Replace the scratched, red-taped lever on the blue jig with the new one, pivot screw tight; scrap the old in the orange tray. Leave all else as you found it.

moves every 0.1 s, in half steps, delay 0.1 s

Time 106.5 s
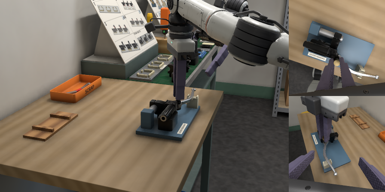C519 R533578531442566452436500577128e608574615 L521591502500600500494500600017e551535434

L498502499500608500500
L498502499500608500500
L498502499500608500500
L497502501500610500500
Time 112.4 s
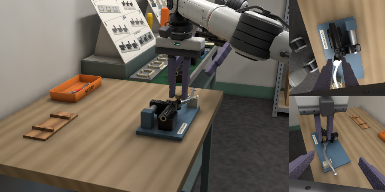C519 R533578531442566452436500577128e608574615 L521591502500600500409500542026e552532434

hold
hold
L500500500500508500500
L500500500500546500500
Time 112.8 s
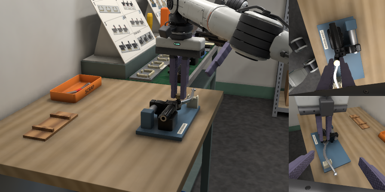C519 R533578531442566452436500577128e608574615 L521591502500600500409500542017e552532434

L500500500500588500500
L500500500500606500500
L500500500500608500500
L500500500500608500500
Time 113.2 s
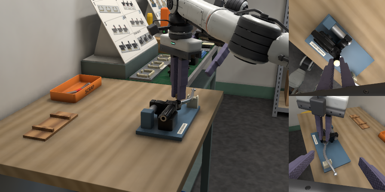C519 R533578531442566452436500577128e608574615 L521591502500600500454500589017e552534434

L500500500500610500500
L500500500500610500500
L500500500500608500500
L500500500500608500500
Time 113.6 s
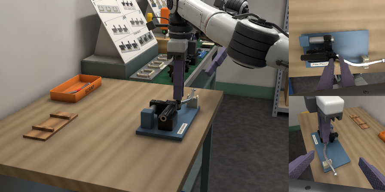C519 R533578531442566452436500577128e608574615 L521591502500600500535500594017e551536435

L498500499500610500500
L498500499500610500500
L498500499500608500500
L498500499500608500500
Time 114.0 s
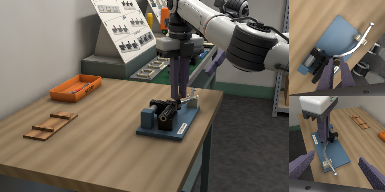C519 R533578531442566452436500577128e608574615 L521591502500600500593500537017e550538435

L498500499500610500500
L498500499500610500500
L498500499500608500500
L498500499500608500500
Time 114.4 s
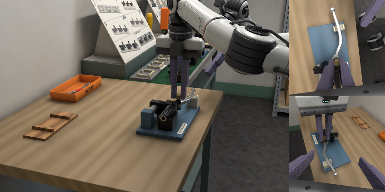C519 R533578531442566452436500577128e608574615 L521591502500600500590500456017e550540435

L498500499500610500500
L498500499500610500500
L498500499500608500500
L498500499500608500500
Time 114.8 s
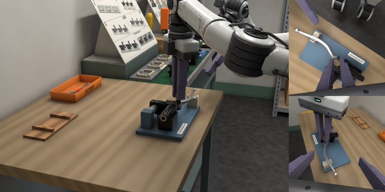C519 R533578531442566452436500577128e608574615 L521591502500600500527500404017e550541435

L498500499500610500500
L498500499500610500500
L497500501500602500510
L497500501500562500509
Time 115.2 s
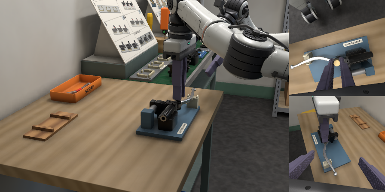C519 R533578531442566452436500577128e608574615 L521591502500600500447500415017e550542435

L497500501500520500500
hold
hold
hold
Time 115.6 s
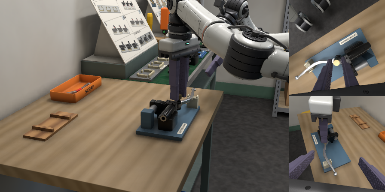C519 R533578531442566452436500577128e608574615 L521591502500600500433500426026e550542435

L502500501500492500500
L500500500500454500500
L500502500500412500500e505476496
L500500500500394500500
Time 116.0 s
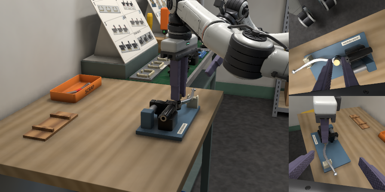C519 R533578531442566452436500577128e608574615 L521591502500600500453500412026e550542435

L501498498500392500500
L500500500500392500500
L500500500500390500500
L500500500500390500500
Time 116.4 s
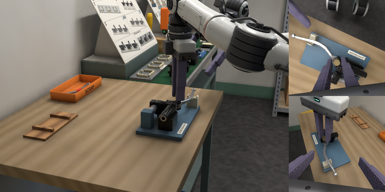C519 R533578531442566452436500577128e608574615 L521591502500600500533500406026e550538435

L500500500500392500500
L500500500500392500500
L500500500500390500500
L500500500500390500500
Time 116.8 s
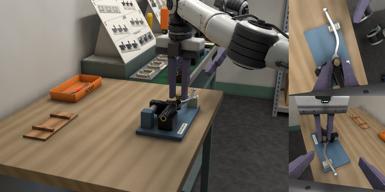C519 R533578531442566452436500577128e608574615 L521591502500600499592499462026e551537435

L500500500500392500500
L500500500500392500500e504484498
L500500500500390500500
L500500500499390502500
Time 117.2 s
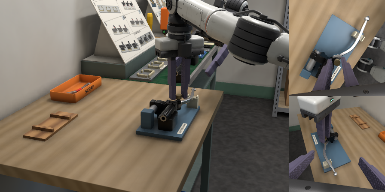C519 R533578531442566452436500577128e608574615 L521591502501600500590500543026e552534435

L500500500499392502500
L502500501500392500500
L500500500500390500500
L498500499500390500500
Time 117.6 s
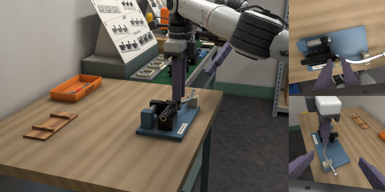C519 R533578531442566452436500577128e608574615 L521591502501600500529500596026e552532435

L500498500500392500500
L500500500499392502500
L500500500499392502500
L500500500500390500500
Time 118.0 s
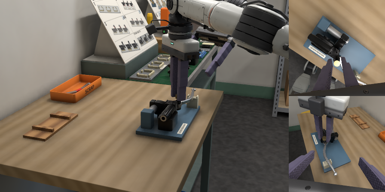C519 R533578531442566452436500577128e608574615 L521591502500600499448500586026e553529435

L500500500500398500500
L500500500500438500500e507486504
L500500500500478500500
hold
